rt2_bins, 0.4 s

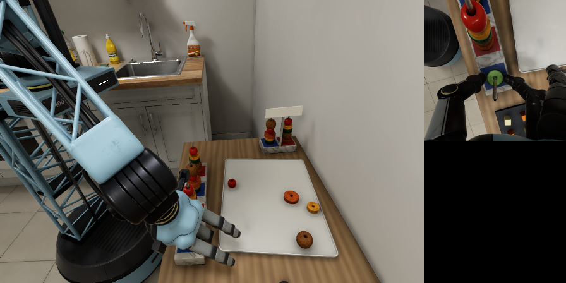R 723 -248 64, -2 33 -94, 100 4 -1, 33, tips 0 -30 176, 30 109 168, 0 26 178, -30 110 168. Camera 922 -511 546, -33 76 -56, 93 35 -7

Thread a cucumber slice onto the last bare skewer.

0 128 128 125 128 128 128 226 128 127 128 128 124 130 128 129 128 128 125 130
